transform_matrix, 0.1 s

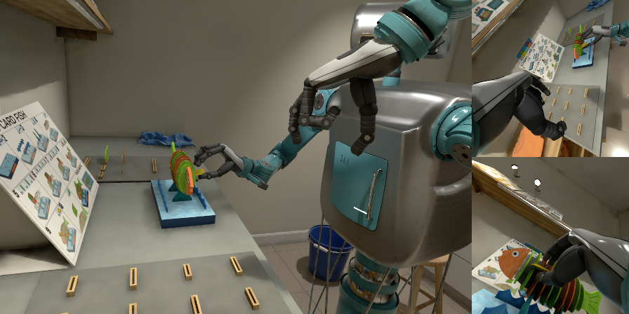R 534 -166 134, 93 22 -31, 32 -5 94, 23, tips 14 19 124, 22 57 124, 6 57 123. L 451 266 316, 0 -1 -100, -77 64 0, 44, tips 15 -6 121, 15 -87 122, 6 -44 74. Base. Camera 699 611 399, -31 -91 -28, -95 30 9
right matrix: -0.189 0.325 0.927 0.534 0.975 -0.049 0.216 -0.166 0.115 0.945 -0.307 0.134; gripper: 0.023; thumb: 0.014 0.019 0.124; index: 0.022 0.057 0.124; middle: 0.006 0.057 0.123
left matrix: -0.641 -0.768 0.001 0.451 -0.768 0.641 -0.005 0.266 0.003 -0.004 -1.000 0.316; gripper: 0.044; thumb: 0.015 -0.006 0.121; index: 0.015 -0.087 0.122; middle: 0.006 -0.044 0.074
base: 0.000 0.000 0.000

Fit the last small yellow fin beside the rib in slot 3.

right matrix: -0.189 0.324 0.927 0.519 0.975 -0.048 0.216 -0.170 0.115 0.945 -0.307 0.136; thumb: 0.015 0.027 0.125; index: 0.024 0.065 0.125; middle: 0.007 0.065 0.125
left matrix: -0.640 -0.768 0.001 0.451 -0.768 0.640 -0.004 0.266 0.003 -0.004 -1.000 0.316; thumb: 0.015 -0.007 0.121; middle: 0.006 -0.044 0.073
